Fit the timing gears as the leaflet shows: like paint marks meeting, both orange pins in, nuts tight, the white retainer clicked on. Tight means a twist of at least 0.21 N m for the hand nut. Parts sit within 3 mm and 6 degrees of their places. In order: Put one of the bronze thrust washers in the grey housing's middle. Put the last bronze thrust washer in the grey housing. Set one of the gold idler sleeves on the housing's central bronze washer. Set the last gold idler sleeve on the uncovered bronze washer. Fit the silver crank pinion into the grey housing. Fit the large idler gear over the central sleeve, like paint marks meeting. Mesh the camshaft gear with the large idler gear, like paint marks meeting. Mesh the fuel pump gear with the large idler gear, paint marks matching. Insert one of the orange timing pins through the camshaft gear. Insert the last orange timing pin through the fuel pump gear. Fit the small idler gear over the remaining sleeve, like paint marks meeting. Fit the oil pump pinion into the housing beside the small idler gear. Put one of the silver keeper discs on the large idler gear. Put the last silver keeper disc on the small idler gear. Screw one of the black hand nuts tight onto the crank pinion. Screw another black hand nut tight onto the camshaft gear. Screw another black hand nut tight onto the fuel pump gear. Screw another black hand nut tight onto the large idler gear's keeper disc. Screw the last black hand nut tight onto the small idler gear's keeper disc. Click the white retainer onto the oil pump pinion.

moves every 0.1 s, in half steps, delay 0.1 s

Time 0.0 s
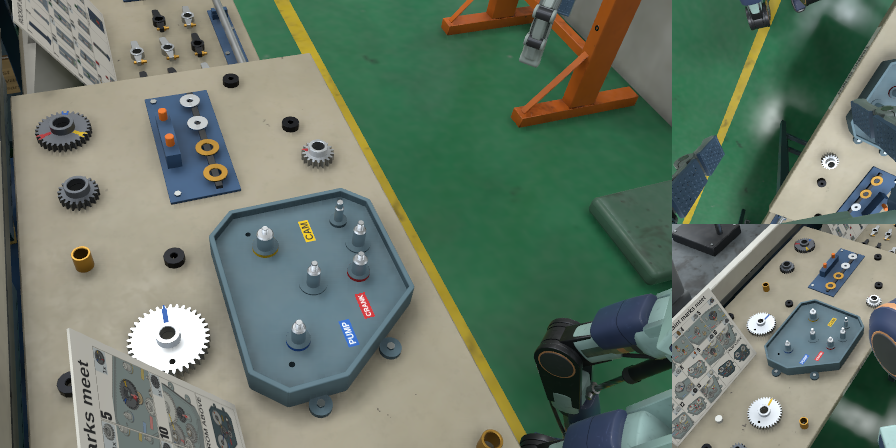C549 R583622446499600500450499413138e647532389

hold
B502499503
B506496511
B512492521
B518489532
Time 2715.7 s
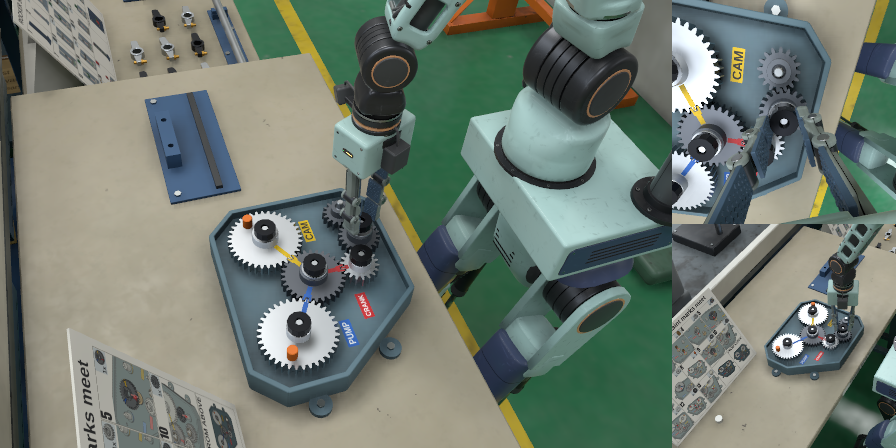C549 R524679410500600500572500570031e570535416

R500500500500500500509
hold
hold
hold
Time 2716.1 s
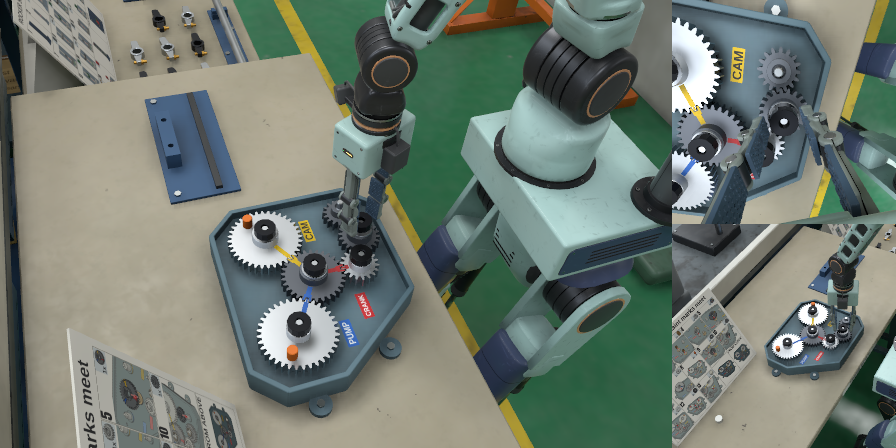C549 R524679410500600500572500570041e570535416

hold
hold
hold
R500500500500500500478
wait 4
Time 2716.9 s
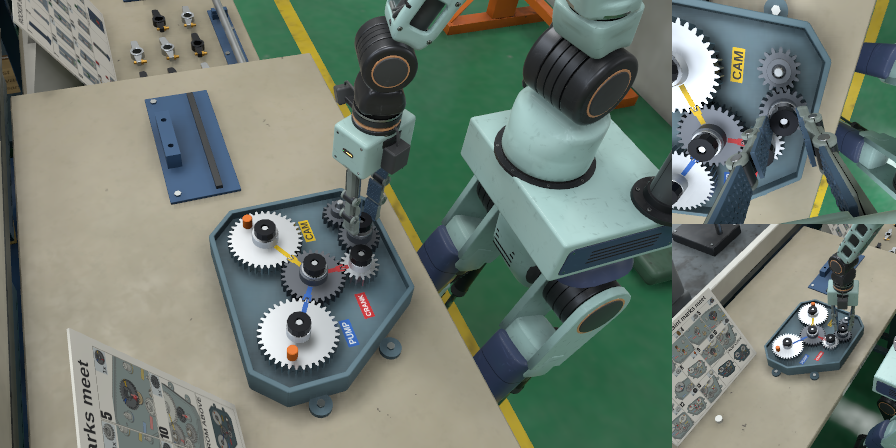C549 R524679410500600500572500570032e570535416

hold
hold
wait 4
R500500500500500500515
R500500500500500500509
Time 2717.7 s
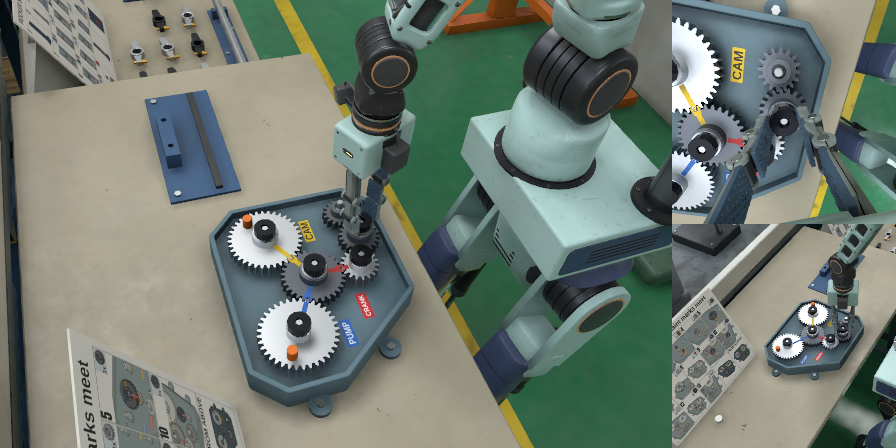C549 R524679410500600500572500570031e570535416

hold
hold
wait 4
R500500500500500500478
hold
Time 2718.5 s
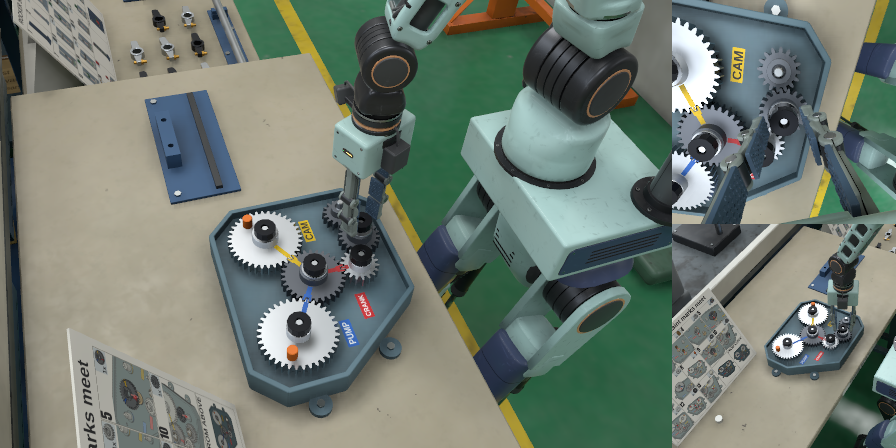C549 R524679410500600500572500570041e570535416

hold
hold
hold
hold
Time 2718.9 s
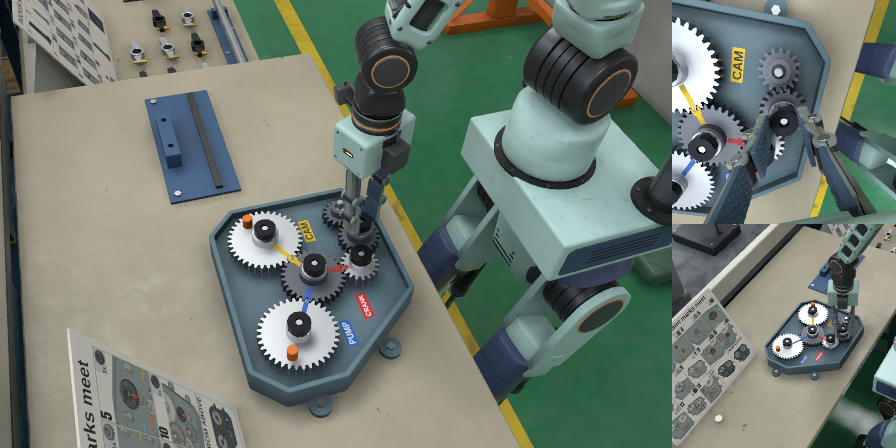C549 R524679410500600500572500570032e570535416

hold
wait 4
R500500500500500500515
R500500500500500500509
hold
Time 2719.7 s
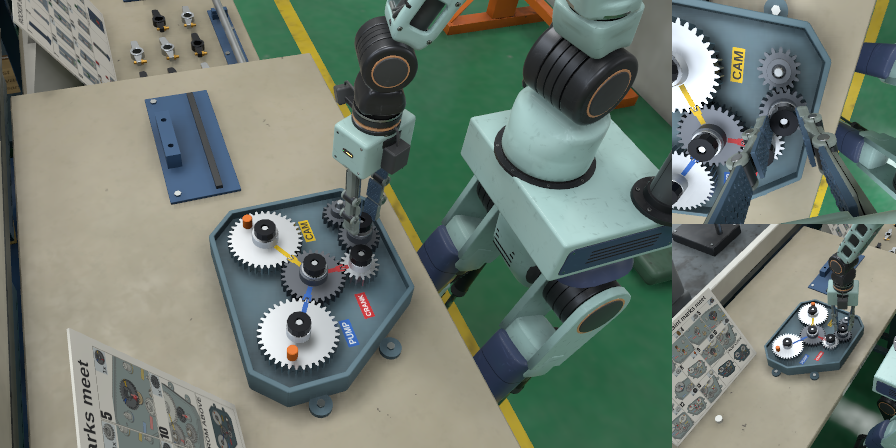C549 R524679410500600500572500570035e570535416

hold
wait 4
R500500500500500500478
hold
hold
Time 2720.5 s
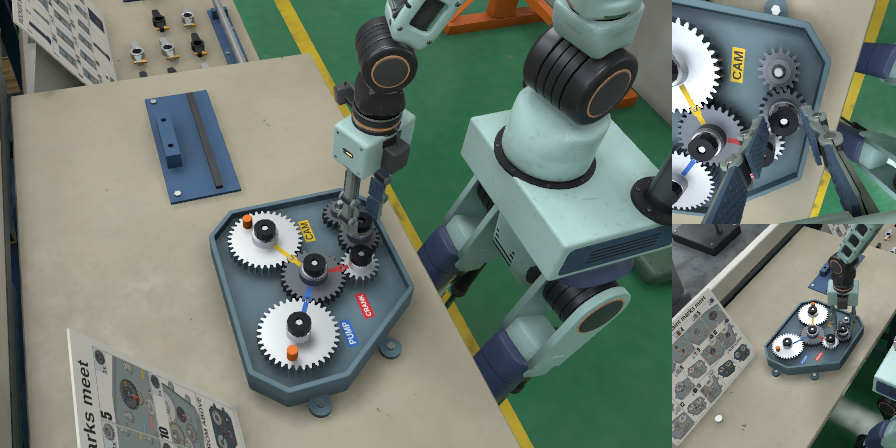C549 R524679410500600500572500570039e570535416

hold
hold
hold
hold
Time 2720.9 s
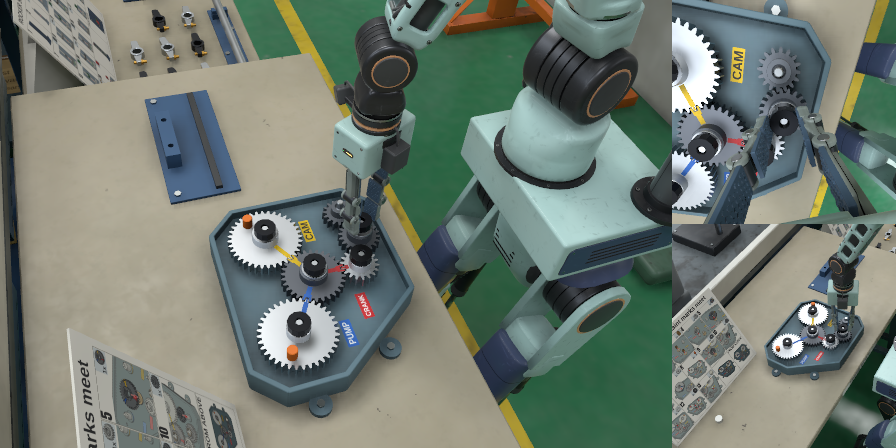C549 R524679410500600500572500570031e570535416

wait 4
R500500500500500500514
R500500500500500500509
hold
hold
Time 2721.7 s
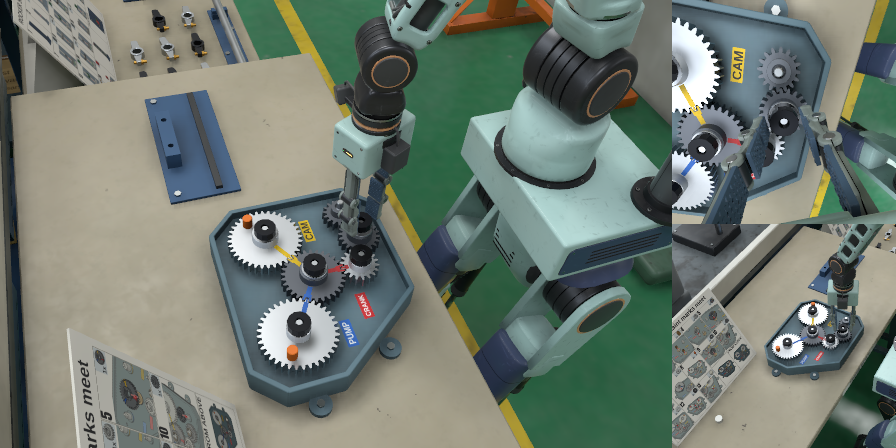C549 R524679410500600500572500570041e570535416

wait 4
R500500500500500500478
hold
hold
hold
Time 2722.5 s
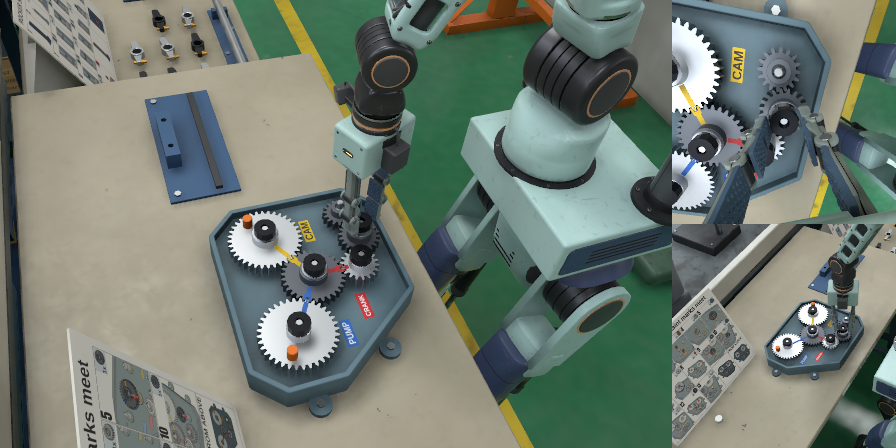C549 R524679410500600500572500570032e570535416

hold
hold
hold
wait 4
R500500500500500500515
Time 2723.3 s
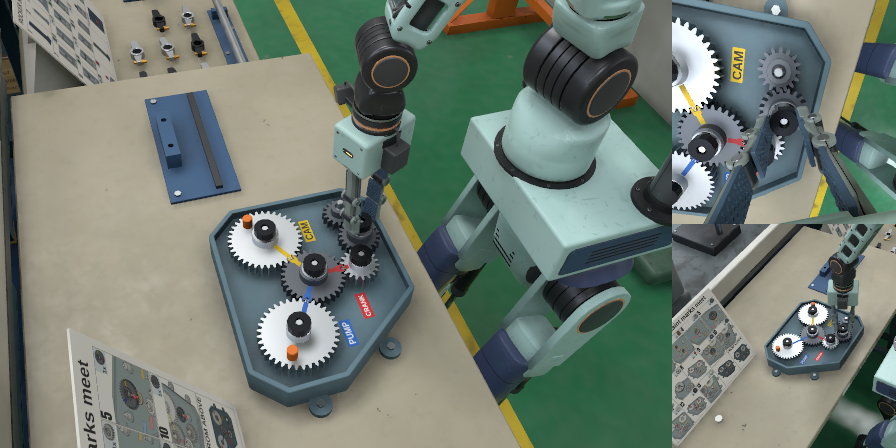C549 R524679410500600500572500570031e570535416

R500500500500500500509
hold
hold
hold
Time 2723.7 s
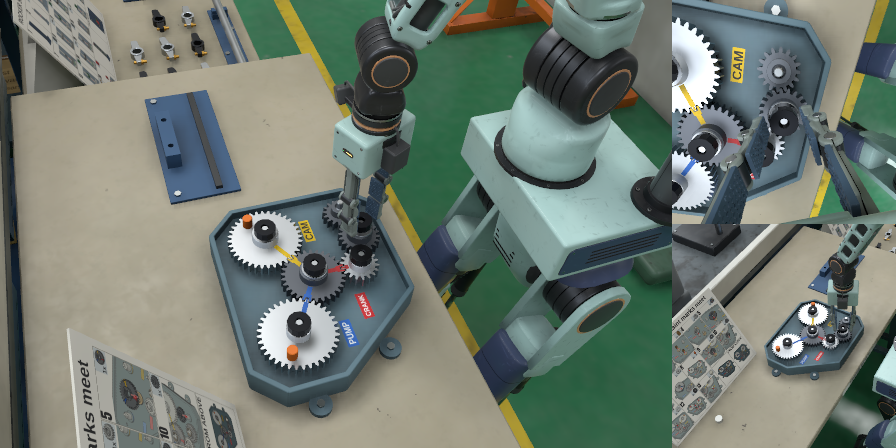C549 R524679410500600500572500570041e570535416

hold
hold
hold
R500500500500500500478
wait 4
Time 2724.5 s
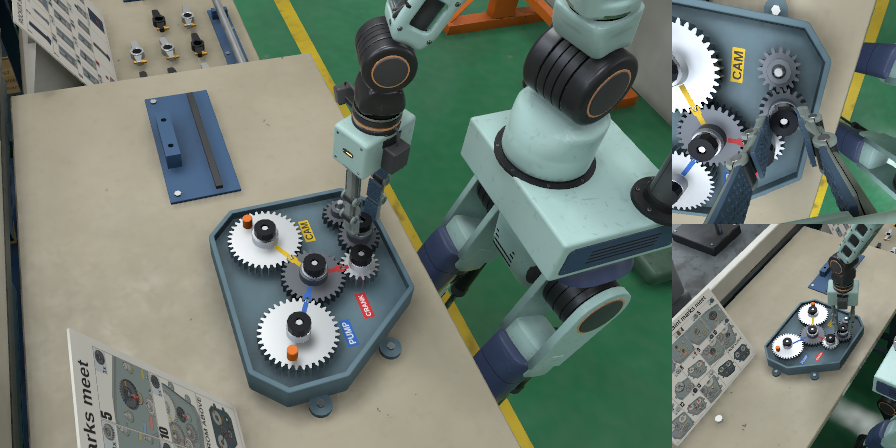C549 R524679410500600500572500570032e570535416

hold
hold
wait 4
R500500500500500500514
R500500500500500500509
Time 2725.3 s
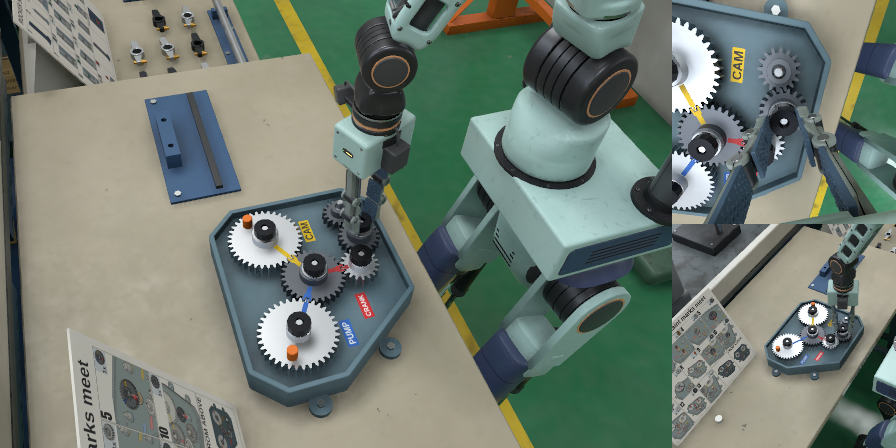C549 R524679410500600500572500570031e570535416

hold
hold
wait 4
R500500500500500500478
hold
